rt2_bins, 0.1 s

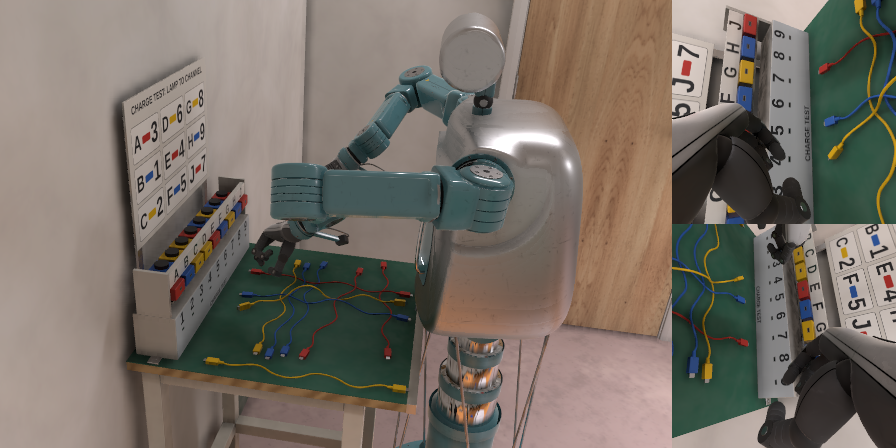R 432 -225 160, 35 -28 -89, 71 70 6, 15, tips 17 24 107, 18 64 107, 6 43 74. L 486 65 119, 37 36 -86, -73 68 -3, 15, tips 17 -24 106, 18 -64 107, 7 -44 74. Base. Camera 147 1286 847, 13 -89 -43, -98 -17 5

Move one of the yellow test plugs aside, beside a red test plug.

0 124 129 121 123 125 138 225 129 129 128 128 128 128 128 128 128 134 126 114 131 127 122 224 129 127 128 128 128 128 128 128 128 128 128 128
